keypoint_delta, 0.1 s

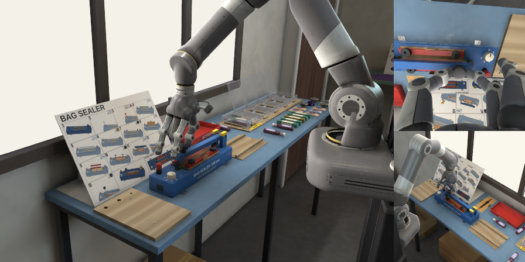R -33 466 1168, -1 100 -2, -56 -2 -83, 24, tips 0 -25 175, 30 94 176, 0 23 177, -30 95 176. Base. Camera 595, 1 34 94, 100 -3 0

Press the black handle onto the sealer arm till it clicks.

R500504499492500490508501514t500515494i500501500m500478491r500500500 B500500500
